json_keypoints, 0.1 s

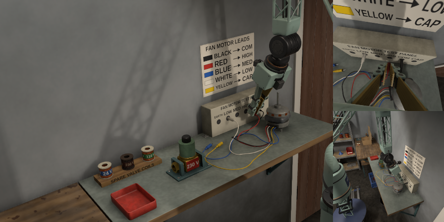R 680 -241 84, 47 0 -88, 1 -100 0, 10. Base. Camera -372 822 697, 80 -48 -37, -54 -83 -10
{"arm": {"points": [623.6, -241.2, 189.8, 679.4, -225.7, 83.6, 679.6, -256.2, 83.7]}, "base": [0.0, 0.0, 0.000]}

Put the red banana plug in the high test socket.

{"arm": {"points": [623.7, -240.7, 189.7, 679.5, -230.7, 83.5, 679.6, -250.8, 83.6]}, "base": [0.1, -0.2, 0.000]}
